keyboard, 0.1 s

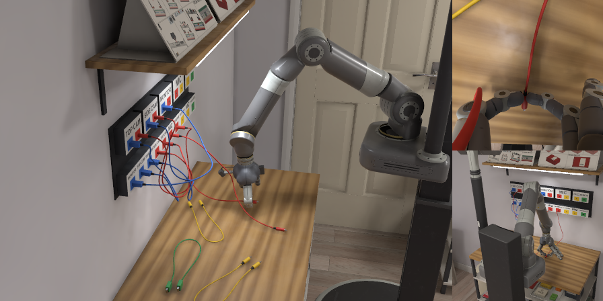R 97 1040 1765, 11 99 6, 5 -7 100, 3, tips 0 -19 157, 30 113 167, 0 8 159, -30 118 163. Base. Camera 1852, 0 42 91, 100 -1 0

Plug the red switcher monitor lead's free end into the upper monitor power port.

> r6 x3 index 0 -1 1 ring 0 -2 2
